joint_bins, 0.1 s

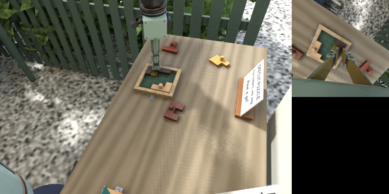R joints 31 46 102 0 31 37, 705 -398 53, 0 0 -100, 92 39 0, 15. Torso joints 147. Camera 32 -636 675, 59 27 -76, 33 -94 -7

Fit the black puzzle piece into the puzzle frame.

128 128 128 128 128 128 58 128
